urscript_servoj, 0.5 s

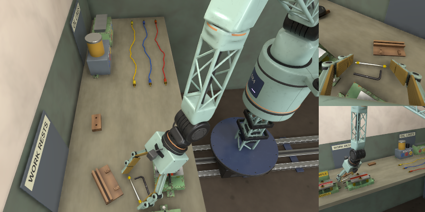R joints -36 53 116 18 -30 -5, 778 481 30, 60 24 -77, 38 -93 0, 134. Torso joints 220. Base. Camera 718 784 849, -7 -64 -77, -100 10 0
servoj([-0.6308, 0.9263, 2.0305, 0.3156, -0.5206, -0.0857])
rq_move(61)
set_torso([0.220])
set_base([0.000, 0.000, 0.0000])

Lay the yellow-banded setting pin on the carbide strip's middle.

rq_move(91)
set_base([0.000, 0.000, 0.0003])
